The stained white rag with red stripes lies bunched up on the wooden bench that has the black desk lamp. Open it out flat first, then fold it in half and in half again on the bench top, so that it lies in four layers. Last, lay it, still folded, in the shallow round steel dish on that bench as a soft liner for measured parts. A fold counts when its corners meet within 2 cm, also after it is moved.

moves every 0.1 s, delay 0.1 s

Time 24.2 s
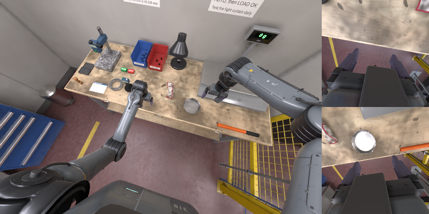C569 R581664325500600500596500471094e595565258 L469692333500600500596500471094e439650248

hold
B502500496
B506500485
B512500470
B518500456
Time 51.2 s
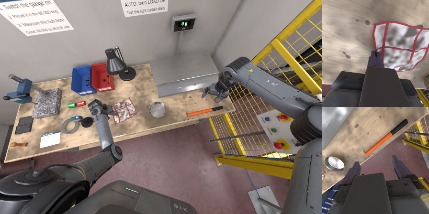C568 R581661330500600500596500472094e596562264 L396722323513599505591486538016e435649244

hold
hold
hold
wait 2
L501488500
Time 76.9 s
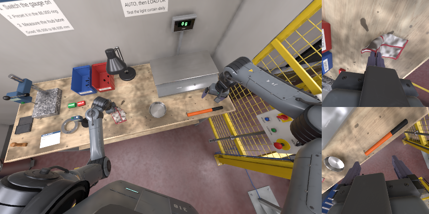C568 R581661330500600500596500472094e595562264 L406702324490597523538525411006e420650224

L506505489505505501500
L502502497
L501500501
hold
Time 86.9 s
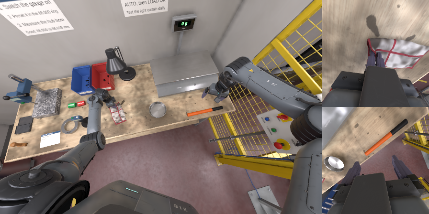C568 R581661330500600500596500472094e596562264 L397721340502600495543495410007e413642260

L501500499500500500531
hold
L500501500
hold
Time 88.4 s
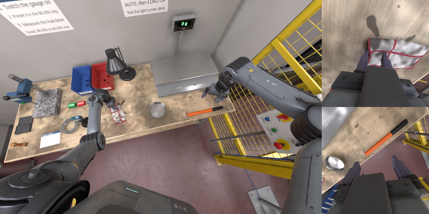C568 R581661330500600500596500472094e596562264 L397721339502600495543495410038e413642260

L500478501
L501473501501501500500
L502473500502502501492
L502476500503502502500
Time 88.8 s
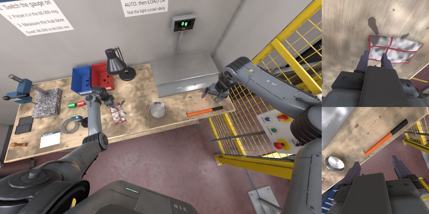C568 R581661330500600500596500472094e596562264 L397710340501600497541497409038e418644258

L502481500503501501500
L502489500
hold
hold
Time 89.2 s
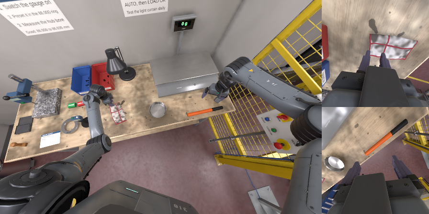C568 R581661330500600500596500472094e596562264 L398705340501600500541499409030e420645257

hold
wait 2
L497511504499499500493
L494523508498498499500
L492528509497497499500
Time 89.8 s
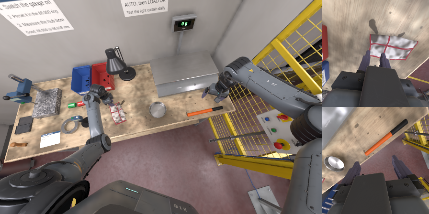C568 R581661330500600500596500472094e596562264 L397709341501600498542498409030e417643259

L494528508497497499500
L496526505
L498522502
L500517500
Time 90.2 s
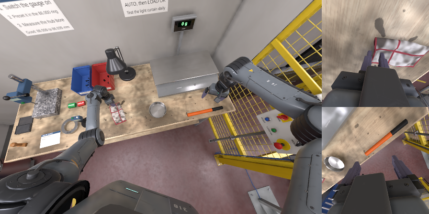C568 R581661330500600500596500472094e596562264 L395721344502600495544494411023e411639265

L500512501
L500507500
L499503500
hold
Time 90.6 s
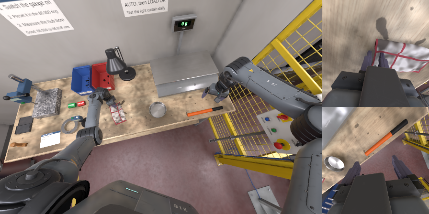C568 R581661330500600500596500472094e596562264 L395725344502600495544495411024e410638266

hold
L500502499500500500494
hold
hold
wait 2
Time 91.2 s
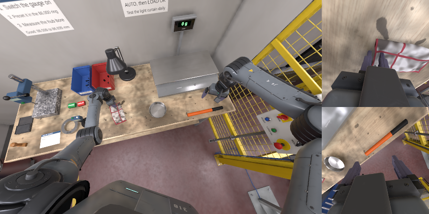C568 R581661330500600500596500472094e596562264 L394725344502600495544494411019e410638266

L501503499
L501502498500500500494
L501502497
L501503497499500499494
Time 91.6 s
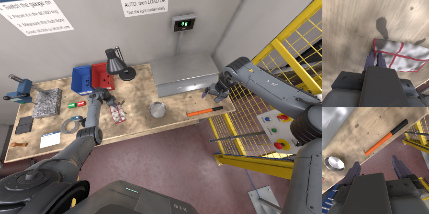C568 R581661330500600500596500472094e596562264 L395725344502600495544494411012e410639266

L502503496498500499494
L502503496498500499500
L503503495497500499500
L503503495
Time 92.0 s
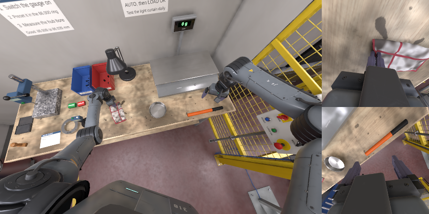C568 R581661330500600500596500472094e596562264 L395725343504600493544492411006e411638267

hold
hold
hold
L502490496502500501500
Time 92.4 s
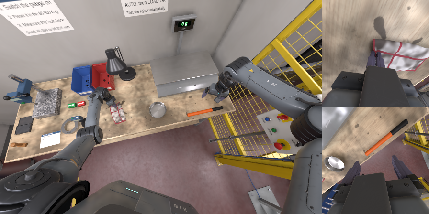C568 R581661330500600500596500472094e596562264 L395725343504600491544491411006e411638267

L503477495505500502500
L503469494506500503500
L503465493506500503500
L505465489506500503500
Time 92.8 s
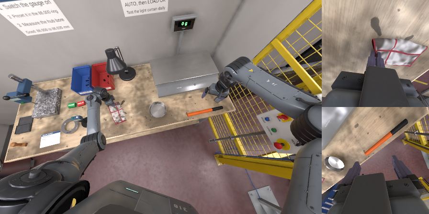C568 R581661330500600500596500472094e596562264 L397712340500600500544500410006e416644256

L507469484505500503500
L510474479506501503500
L511480475508501504500
L512490471510502505500
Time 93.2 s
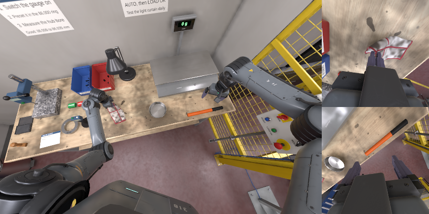C568 R581661330500600500596500472094e595562264 L401700332495599511543512411006e425649242

L513498470510504505500
L513504473509506504500e483500444
L511507478508507503500
L507506487505505502500
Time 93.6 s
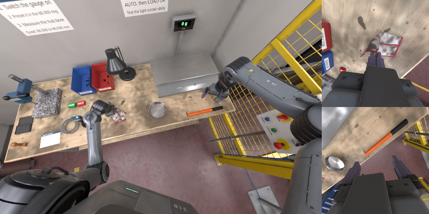C568 R581661330500600500596500472094e595562264 L406702320490596525535527410006e418650219

hold
hold
L500500500500500499500
hold
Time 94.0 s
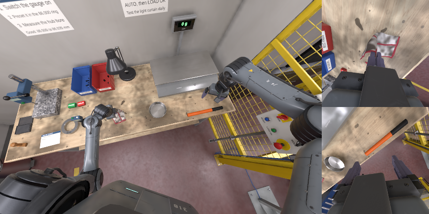C568 R581662330500600500596500472094e596562264 L407702319490596527533529410006e416649217

L500500500
hold
hold
hold
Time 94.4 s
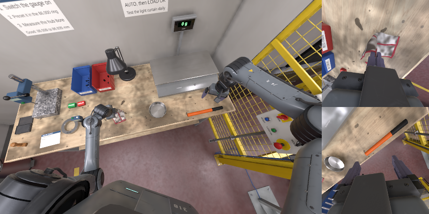C568 R581662330500600500596500472094e596562264 L407702319490596527533529410006e417649217

hold
hold
hold
hold
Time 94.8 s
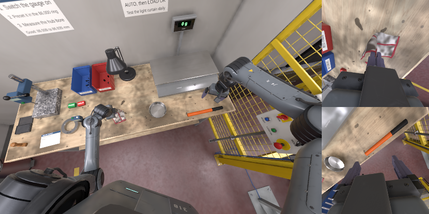C568 R581662330500600500596500472094e596562264 L407702319490596527533529410006e417649217

hold
hold
L494500509496498499500
L489500519492495497500
L488501526491493496500
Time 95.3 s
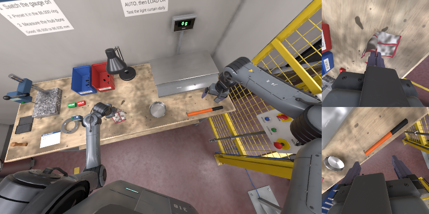C568 R581662330500600500596500472094e596562264 L404702323491597521537523410006e422650226

L488506524490494496500
L487511523490496496500
L489516523491498496500
L490520521492500496500
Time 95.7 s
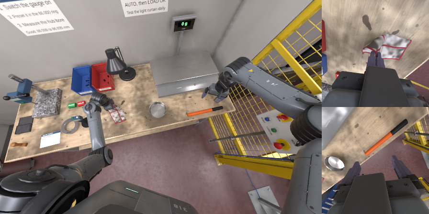C568 R581661330500600500596500472094e596562264 L399707334497600506544507410006e421648246

L491522519492500496500
L492522517492500496500
L493522513493500497500
L496521507495500498500
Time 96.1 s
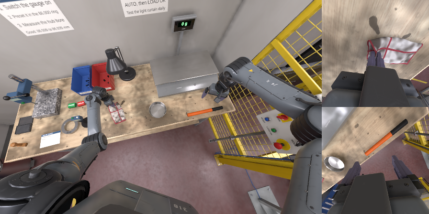C568 R581661330500600500596500472094e596562264 L395717341503600494544493410006e414641262

L498517502498500499528
L499509501
hold
hold
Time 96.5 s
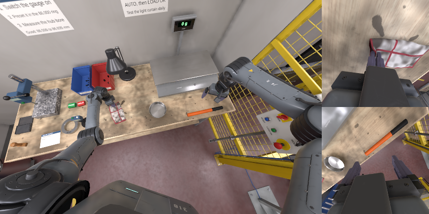C568 R581662330500600500596500472094e596562264 L395722342504600492544491410006e411639265

hold
hold
hold
hold
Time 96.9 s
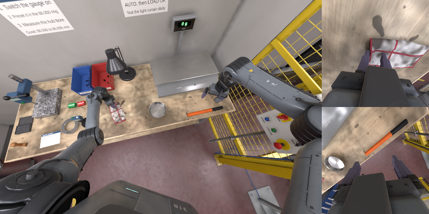C568 R581662330500600500596500472094e596562264 L395722342504600492544491410034e411639265

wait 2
L501489500
L501478500
L503473498502501501500
L505472496504502502496
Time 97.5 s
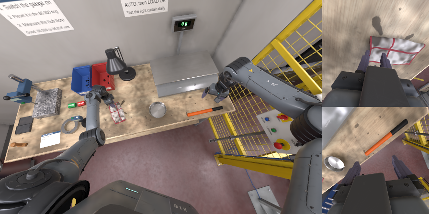C568 R581661330500600500596500472094e595562264 L395713342503600494543493410034e415641262

L506476494505503502500
L505482494505502502500
L503490496
hold
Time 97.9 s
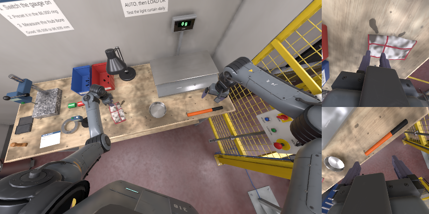C568 R581662330500600500596500472094e595562264 L397705339500600500541500409030e420645256

hold
hold
hold
hold
L496511505499499500500
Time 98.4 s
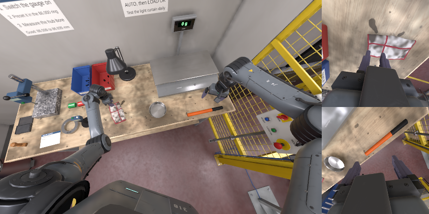C568 R581662330500600500596500472094e596562264 L397705340500600500541500409030e420645257

L493523509499497500500
L491527509499495499500
L493529507499496499500
L496527505499498500500
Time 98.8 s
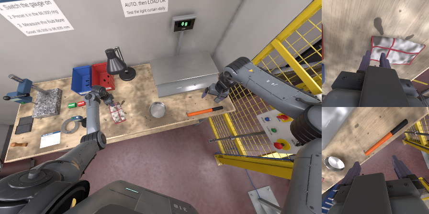C568 R581662330500600500596500472094e596562264 L394717343502600497546497411030e412641262

L498522503
L499517501
L500512500
L500507500
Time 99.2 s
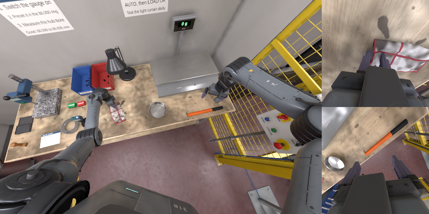C568 R581662330500600500596500472094e596562264 L394725344501600497546497411030e410639265

hold
L500503499500500500494
L501503498
hold
hold
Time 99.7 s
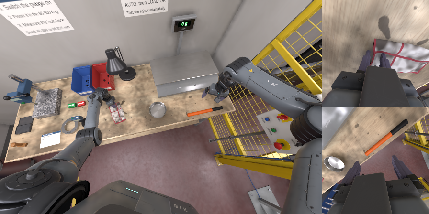C568 R581662330500600500596500472094e596562264 L394725344501600497546497411026e410639265

hold
hold
L501503498500500500494
L501503497
L502503496500500500493
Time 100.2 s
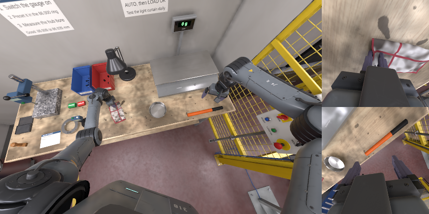C568 R581662330500600500596500472094e596562264 L394725344502600497546497411019e410639265

L502503495
L502503495499500499494
L503503494498500499494
L503503495
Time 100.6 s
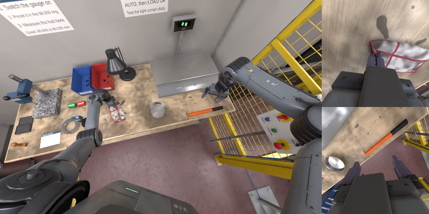C568 R581662330500600500596500472094e596562264 L394725343502600496546496411004e410640264

L503503495498500499500
L503503495
hold
hold
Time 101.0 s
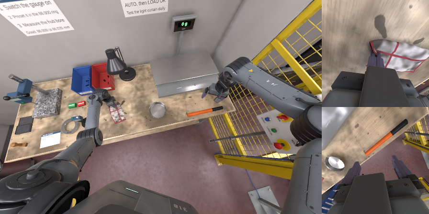C568 R581661330500600500596500472094e596562264 L395725342503600495546494412004e411640264

hold
L503493496501500500500
L503482495503500501500
L501477497503500502500
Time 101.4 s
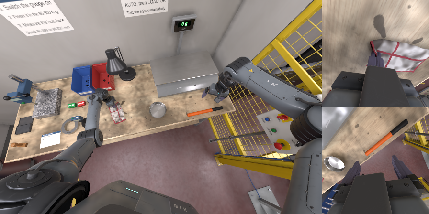C568 R581662330500600500596500472094e596562264 L395722341503600496546495412004e412642260

L500477499503500502500
L500486499
hold
hold
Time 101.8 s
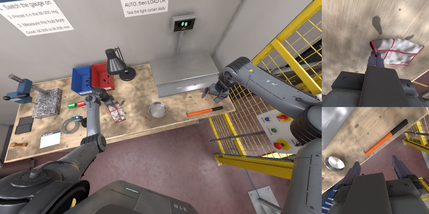C568 R581661330500600500596500472094e596562264 L396715340500600500546500411004e414644257

hold
hold
L503488494502500501500
L507476487504500502500
L510474481506500503500
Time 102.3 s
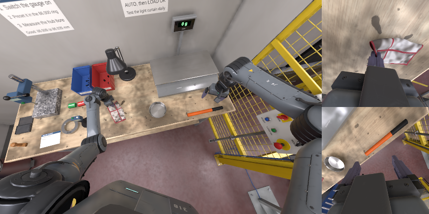C568 R581661330500600500596500472094e596562264 L396711339499600502546502411004e418646252

L511476478508500504500
L512485474510502505500
L513495471511504506500
L513503473511507506500
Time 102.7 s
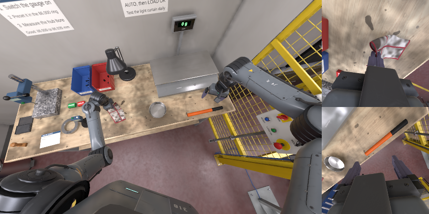C568 R581661330500600500596500472094e595562264 L401703328493599515544517412004e421650232

L511507478509508504500
L507505488505505502500
L503502497502502500500
L501500501
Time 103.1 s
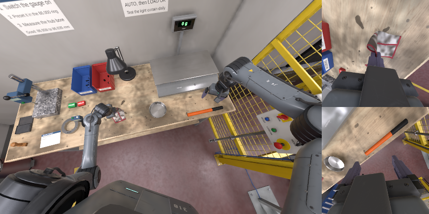C568 R581662330500600500596500472094e596562264 L405704321489596527535529411004e411648219

hold
hold
hold
L504504493502499501500
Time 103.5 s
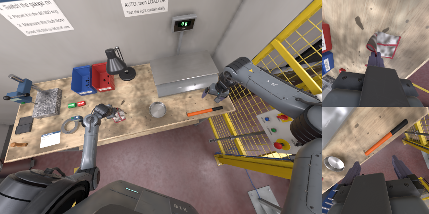C568 R581662330500600500596500472094e596562264 L405705321489596527535529411004e412648219

L508508486504499502500e476490476
L509510481505499502500e470486475
L510510482505498502500
L509513484505498502500
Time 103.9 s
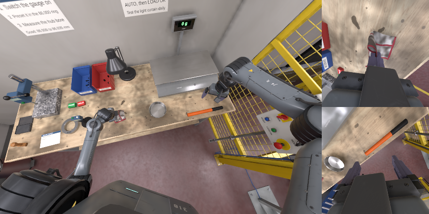C568 R581662330500600500596500472094e596562264 L409708314486594532536535413004e399643209

L508517486504499501500
L505520490503500500500
L503521494502500500500
L501518497
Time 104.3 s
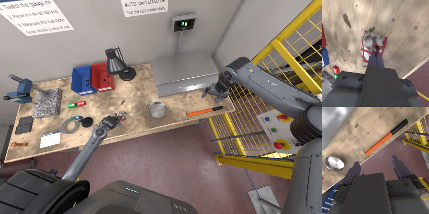C568 R581662330500600500596500472094e596562264 L411716309484592537536540416004e390638208

L500514498
L500507499
L500502500
hold
